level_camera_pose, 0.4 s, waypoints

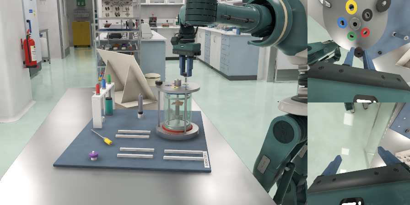R 463 96 1619, 0 100 0, -86 0 -51, 110. L 127 234 1257, 0 100 1, -64 0 77, 26. Base. Camera 474, 0 27 96, 100 0 0
R616524655500600500414500449110 L532558564500600501436500577026 B500500500

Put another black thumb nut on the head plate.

L532560564501600500436501577001
